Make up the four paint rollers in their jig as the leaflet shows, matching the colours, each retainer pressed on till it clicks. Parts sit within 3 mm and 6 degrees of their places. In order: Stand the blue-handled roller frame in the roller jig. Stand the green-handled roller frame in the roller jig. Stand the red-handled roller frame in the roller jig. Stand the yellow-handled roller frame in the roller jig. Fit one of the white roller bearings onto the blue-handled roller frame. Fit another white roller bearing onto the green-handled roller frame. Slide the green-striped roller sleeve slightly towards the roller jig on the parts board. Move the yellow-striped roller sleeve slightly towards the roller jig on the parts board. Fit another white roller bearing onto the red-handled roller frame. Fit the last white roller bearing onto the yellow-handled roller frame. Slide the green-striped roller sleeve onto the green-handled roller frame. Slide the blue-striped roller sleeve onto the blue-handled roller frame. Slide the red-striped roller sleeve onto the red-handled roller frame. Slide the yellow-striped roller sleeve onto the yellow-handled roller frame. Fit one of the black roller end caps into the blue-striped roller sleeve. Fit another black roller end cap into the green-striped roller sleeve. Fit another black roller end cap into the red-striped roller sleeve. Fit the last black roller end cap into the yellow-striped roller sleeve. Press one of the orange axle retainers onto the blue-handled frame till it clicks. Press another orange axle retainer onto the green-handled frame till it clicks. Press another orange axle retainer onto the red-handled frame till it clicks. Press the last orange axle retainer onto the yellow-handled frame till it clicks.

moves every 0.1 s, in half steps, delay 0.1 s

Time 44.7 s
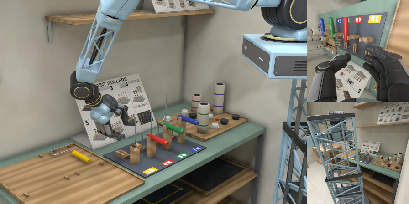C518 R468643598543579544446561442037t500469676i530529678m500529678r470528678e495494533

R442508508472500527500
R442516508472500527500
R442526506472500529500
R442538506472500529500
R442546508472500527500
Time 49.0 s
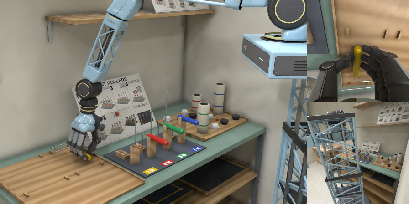C518 R433672600493599492432490428017t500479675i530518677m500519678r470519678e493502595

R544476485527500475500e483486360
R546482487528500473500e486504357
R546484485528500473500e491518368
R546486487528500473500e497526377
R546486487528500473500e502532382
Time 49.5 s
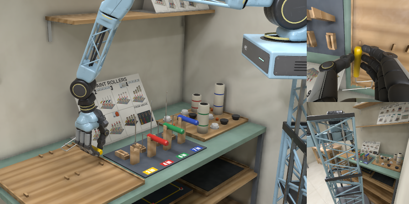C518 R445666597514598514432520429017t500479675i530518677m500519678r470519678e490499564

R546486487528500473500
R548486484528500473500
R548488486528500473500
R548488486528500473500
R548488486529500475500t500514495i500493498m500492497
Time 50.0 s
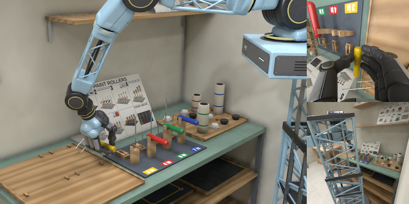C518 R458662594537586536441551438017t500479675i530518677m500519678r470519678e491507538

R549488488529500475500
R549488488528500473500
R547490489528500473500
R549490488528500473500
R548490486526500473500
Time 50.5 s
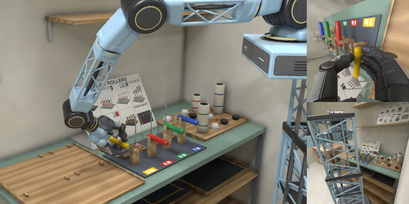C518 R472658591554563555456577454017t500479675i530518678m500519678r470519678e495521522

R549490488526500473500
R549490490529500475500
R549490490529500475500
R549490488526500473500e524570472
R545496489523502476500
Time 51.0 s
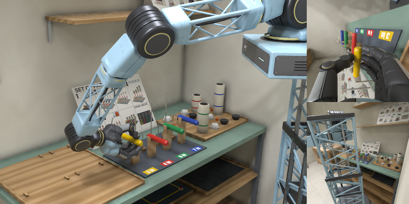C518 R486654588566531568479595478017t500479675i530518678m500519678r470519678e501541511

R537506493520502481500
R526516498515500486500
R512522499508500492500
R504518499
hold
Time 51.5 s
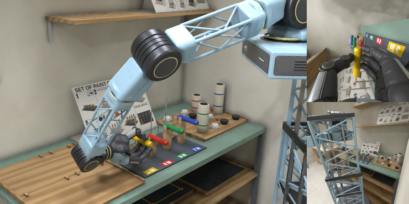C518 R493656587569513571491599491017t500479675i530518678m500519678r470519678e504552510

hold
hold
R500500500
hold
hold
hold
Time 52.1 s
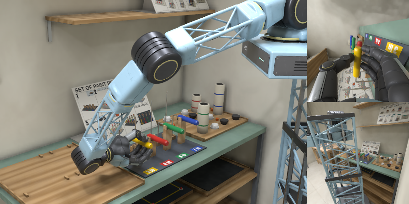C518 R494658587570512571492599491017t500479675i530518678m500519678r470519678e504553511

R500502500
R500506500
R500510500
R500512502
R500512502
R500510502
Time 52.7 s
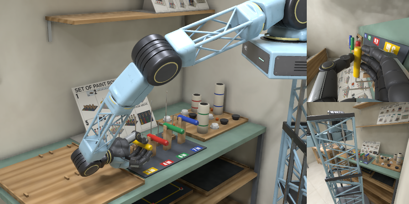C518 R493660587570512571492599491017t500479675i530518678m500519678r470519678e505555512

R500510500
R500512500500500498500
R499512502
R497510505
R497510505
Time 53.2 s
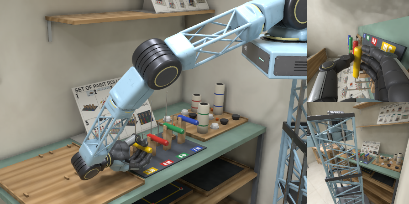C518 R493663587570512571493599491017t500479675i530518678m500519678r470518677e505559514

R499510502
R498510500
R498510500
R500510502
hold
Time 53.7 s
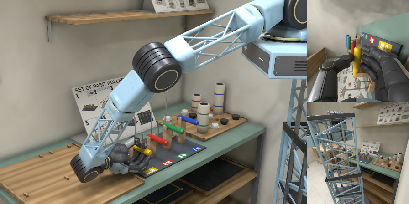C518 R493666588570512571493599491017t500479675i530518678m500519678r470518678e505562516

hold
hold
R500500500t500509497i500496498m500495498r500495498
Rt500502500i500499500m500499500r500499500
Rt500499500i500501500m500501500r500501500
hold
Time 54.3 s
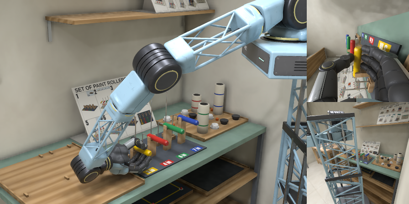C518 R493666588570512571493599491018t500478676i530519678m500519678r470519678e505562516

Rt500499500i500501500m500501500r500501500
Ri500501500m500501500
Rt500496500i500504500m500504500r500504500
Rt500491500i500510500m500507500r500508500
Rt500489500i500512500m500510500r500511500
Rt500490500i500511500m500510500r500511500
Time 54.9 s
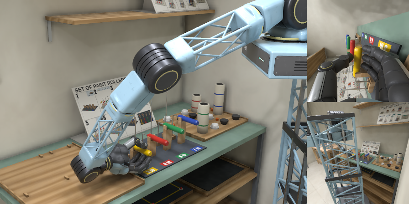C518 R493666588570512571493599491027t500474676i530524678m500524678r470524678e505562516

hold
Rm500504500
Ri500502500
Rm500502500r500502500
R497500495
R493496481i500502500m500502500r500502500
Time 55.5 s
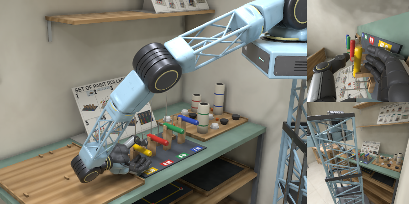C518 R493666588570512571492599491047t500464676i530534678m500534678r470534678e505562516

R492490465
R489482453
R488466460m500502500r500502500
R495434489497500503500i500499500m500500501e493432465
R504410517494502508500i500499500m500499500r500499500e489394462
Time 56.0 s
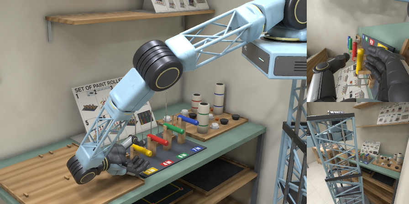C518 R491662580570512571492599491048t500464676i530536678m500535678r470535678e506558512

R510402543491502513500r500499500
R513406561489502513500
R515410569489504515500
R515412570487504515500
R518414574488502517500
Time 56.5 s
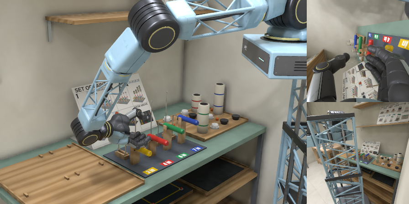C518 R493638591569525568482597483048t500464676i530535678m500535678r470535678e502527507

R519420580486502520500e495388524
R521430587487502522500e498392533
R521440594487500524500e497398546
R523452602486500526500e498400558
R525464603484500529500e498410566
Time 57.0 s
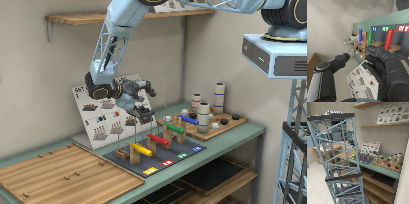C518 R498619613563546562464589472048t500464676i530535678m500535678r470535678e500496516

R526476607487500530500e496422577
R526486609487500530500e496428587
R526492609487500532500
R526496609487498532500
R526496607487498532500
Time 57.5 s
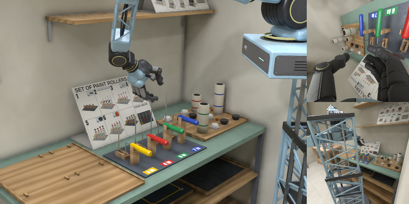C518 R504614642548569554442571461048t500464676i530535678m500534678r470535678e499476538

R527496603487498532500e513444622
R523498595489500530500e517454611
R521498587490500527500e521460612
R519502580489500523500e526462615
R519506571490498519500e530468614
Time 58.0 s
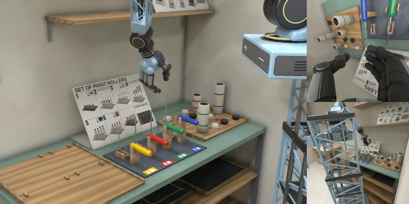C518 R510614668527585546425549455048t500464676i530535678m500535678r470535678e502462569

R516510564490498517500e536472613
R514512558490500517500e542474615
R514518558489500515500e547478616
R514522558489500513500e549488616
R514526558488500511500e552494615
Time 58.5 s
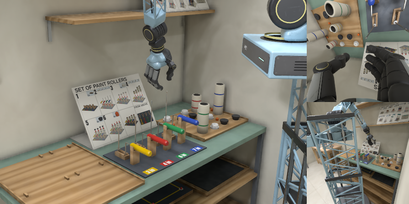C518 R514617685514592538419533451048t500464676i530535678m500535678r470535678e511456598

R514530556486500512500e554502614
R514538556484500512500e554514612
R514546558484500510500e554526611
R515558562482500509500e554542612
R514570565479500507500e555558616
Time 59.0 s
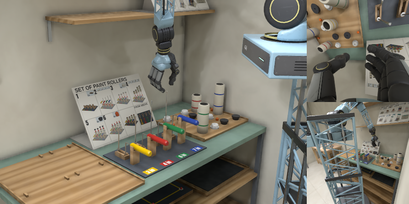C518 R517627701506596526417519448048t500464676i530535678m500534678r470535678e523459627

R516580566477498506500e557574616
R517584570477498506500
R516588564479500505500
R511594553483500506500
R508594535487500505500
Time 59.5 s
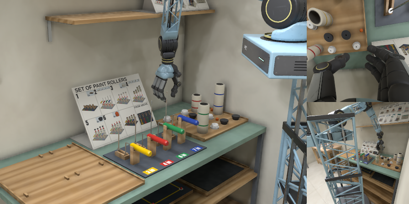C518 R521648718502600506417505445048t500464676i530535678m500534678r470535678e536481654

R505586519
R501566506
R500544498500500500500
R500524498e497524503
R500510500e496510499
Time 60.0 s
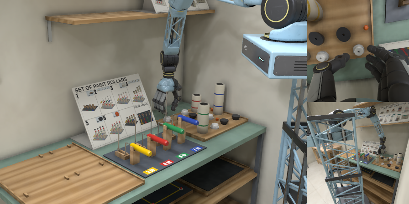C518 R522667724500600500416500445048t500464676i530535678m500534678r470535678e540501664

Re498502499
hold
hold
hold
hold
R499518496
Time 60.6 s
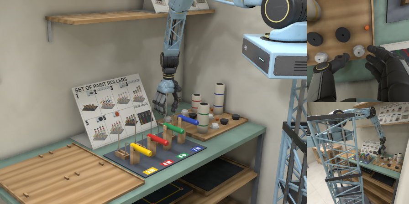C518 R522669724500600500416500445048t500464676i530535678m500534678r470535678e540502664

R497536495500500502500
R499540496
R500528500
R500514500
R500504500500500500500
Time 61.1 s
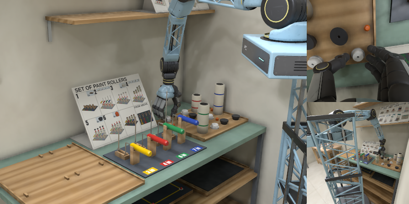C518 R521676723500600500416500445048t500464676i530535678m500534678r470535678e540508665

hold
hold
Rt500502500i500498500m500498500r500498500
Rt500505500i500495500m500495500r500495500
hold
Rt500505500i500495500m500495500r500495500
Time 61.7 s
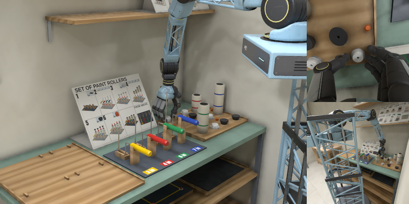C518 R521677723500600500416500445044t500465676i530533678m500533678r470533678e540509666

Rt500505500i500495500m500495500r500495500
Rt500505500i500495500m500495500r500495500
Rt500502500i500499500m500499500r500499500
Rt500504499i500499500m500498500r500499500
Rt500507498i500498499m500497499r500498499
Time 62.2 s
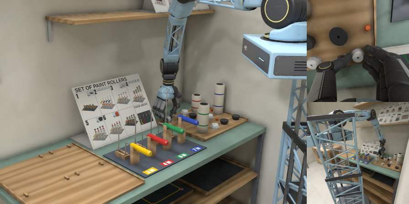C518 R521677723500600500416500445033t500471676i530526678m500527678r470526678e540509666

Rm500496499
Rt500507498i500496499m500494498r500496499
Rm500493498
hold
Rm500492498
hold
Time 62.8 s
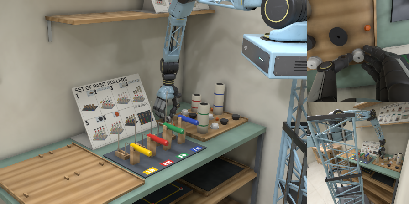C518 R521677723500600500416500445031t500474675i530522677m500528678r470522677e540509666

R500496498t500505499
R500480498
R499460494t500504499m500493498
R497436480500502500500
R497422462500506500500i500501500m500494499r500501500e485416471
R493414446500508500500t500503499
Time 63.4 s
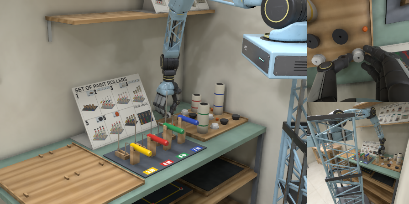C518 R521669721499600500416500445031t500474675i530522677m500528678r470522677e540500664

R491416436498508499500
R493418436498508499500m500493498
R493418436500508498500
R493418436500508498500
R490416434498508500500t500505499i500499500r500499500
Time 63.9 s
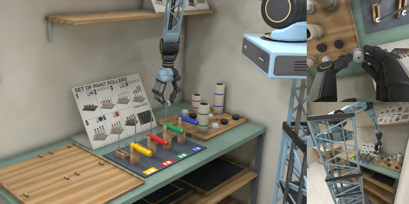C518 R520646705499600501412500452031t500473676i530523677m500528678r470523677e537475653

R493418436498508500500m500493498e494420440
R493418436498508499500
R490418434498508499500
R491422438498508499500
R495438446498508499500t500504499m500494499
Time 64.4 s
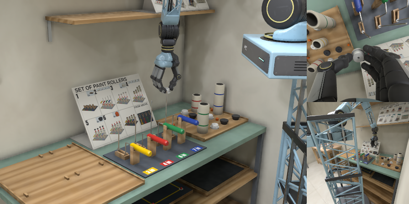C518 R517624688499600500409499459031t500473676i530522677m500528678r470522677e536452636

R495458454t500503499i500501501r500501501
R495488472500502498500m500495499
R498510490500502498500
R500514500t500502500
hold
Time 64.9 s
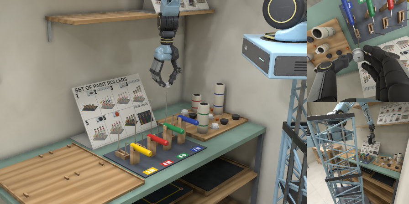C518 R516616678500600500407500463032t500473676i530523678m500528679r470523678e536444627

R500500500r500501500
Rt500502499i500501500
Rm500496499
Rt500501499
hold
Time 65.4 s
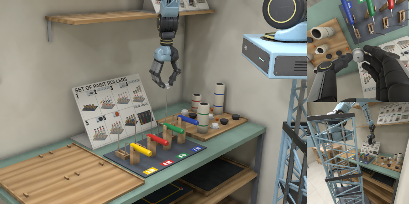C518 R516616678500600500407500463032t500472676i530524678m500528679r470524678e536445628

Rt500503500m500495499
R500500498t500505499i500499500m500494499r500499500
R501500496t500506498i500498499
R504500491500500502500t500505498
R505500488t500504499i500499500
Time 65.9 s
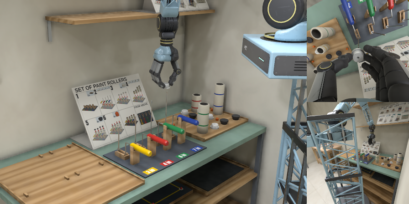C518 R516616678500600500407500463032t500473676i530524678m500527679r470524678e536445628

R506502490m500495498
R505502488t500502500
R505502488499500502500
R505500488i500501500m500495499
R506500490
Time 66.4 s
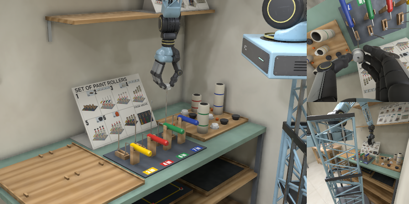C518 R518617674498600500407498463032t500472676i530523678m500527678r470523678e538443628

R503502489
Rm500496499r500501500
R501504498
R500508500t500502499
R498512500
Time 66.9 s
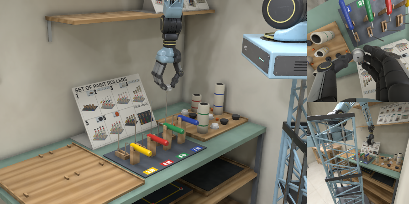C518 R519617673498600500407498463032t500472676i530524678m500527678r470524678e539443629

R498512500t500503499
R502510500t500504499m500495499r500499500
R502510500i500499500m500494499
Rt500505499
R500502500t500504499
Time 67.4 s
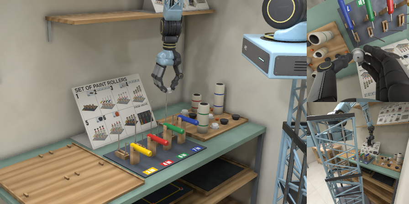C518 R519621673498600499407498463032t500472676i530523678m500527679r470524678e538445631

Rm500495499
Rt500503500i500501500
R500502500t500502500m500496499r500501500
R500512500505500503500
R500524498507500504500
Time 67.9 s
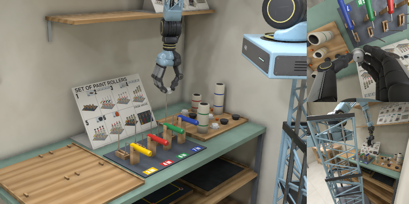C518 R518621673498600499407498463032t500472676i530523678m500527679r470523678e538445631

R501528498512500505500t500502499
R501528498518500506500i500501500m500497499
R501526496520500507500
R501526494521500509500
R503526495521500509500t500503499i500499500m500495499
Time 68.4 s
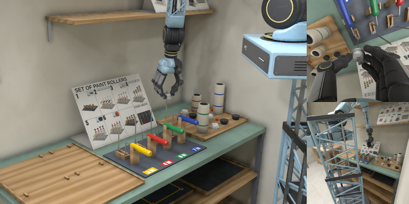C518 R518628672493599512407498463032t500472676i530524678m500528679r470524678e540448637

R501526498520500507500t500504499r500499500e528524547
R501528496518500508500e524532548
R501528496518500508500e517536543
R499528496521500509500t500503499
R501528496521500509500m500496499
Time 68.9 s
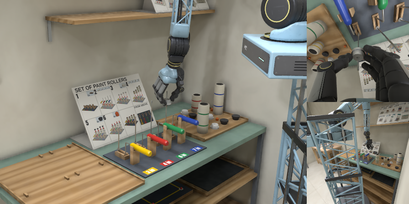C518 R519635672486595529407498462031t500473676i530524678m500527679r470523678e546455648

R501532496519500510500t500502500r500501500
R501538496518500508500t500501500i500501500
R499550496512500505500e484568527
R497564497505500503500m500497499e487574530
R500570500e488576528
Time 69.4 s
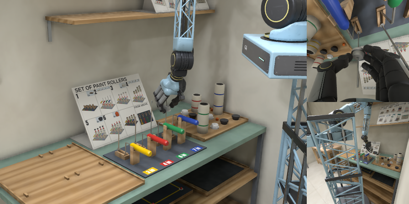C518 R519645672480588544407498463031t500473676i530524678m500527679r470524678e544470656

R500568502e489572523
R498560500e490564517
R498552499e491556513
R498540500m500496499e497542511
R500526500e500528508
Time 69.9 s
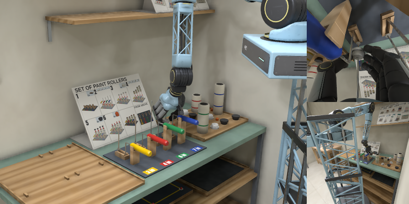C518 R518662672480587545407498463031t500473676i530524678m500527679r470524678e540488661

R500512500e501514506
hold
hold
hold
Rt500501500m500498500
Rt500501500m500499500
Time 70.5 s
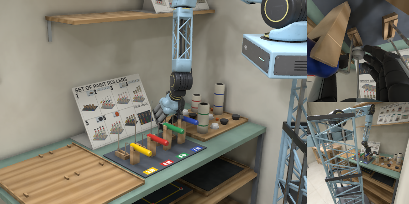C518 R518666672480587545407497463032t500472676i530524678m500527679r470524678e540492662

Rt500499500m500501500
Ri500501500r500501500
Rt500498500i500502500m500501500r500502500
Rt500497500i500504500m500503500r500504500
Rt500494499i500507500m500506499r500507500
Rt500493499i500508500m500507499r500508500
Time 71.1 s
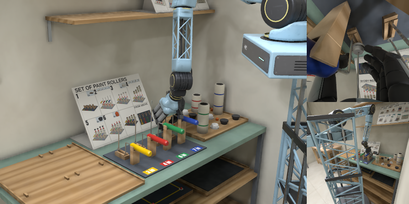C518 R518666672480587545407497463036t500470676i530527678m500529679r470527678e540492662

Rm500504499
Rt500496500m500502500r500504500
hold
Ri500501500
R500492500
R502474500
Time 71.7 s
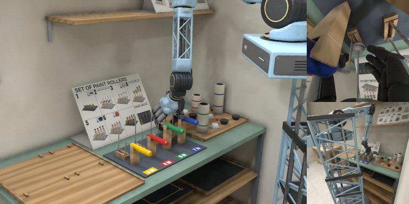C518 R518666672480587544407497463048t500464676i530534678m500534678r470534678e540492662

R502448500
R501420498e513420478
R500402500498500499500e522398472
R502398501493500496500e526386463
R503406503486500493500
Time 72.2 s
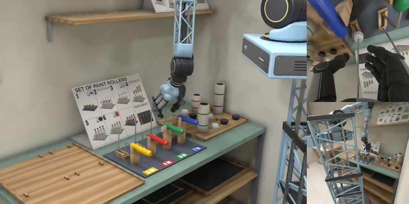C518 R518647672480588544407497462048t500463676i530534678m500534678r470535678e543475658

R501424504475500490500
R499438504468500487500
R499446506468500485500e488430433
R497450505468500487500e467448422
R493450506469500489500e448464414
